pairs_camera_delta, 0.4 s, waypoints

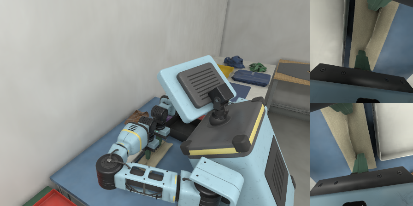R 24 234 1169, 0 87 49, -84 -27 48, 0. L -36 283 1085, 0 87 49, 84 27 -48, 0. Base. Camera 821, -1 -86 -50

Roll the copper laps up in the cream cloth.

R: position x=+1 y=-1 z=-1 | L: position x=+1 y=-2 z=-2 rotation rx=+0.0 ry=+0.0 rz=+0.1 | base forward=+0 left=+0 turn_left=+0.0
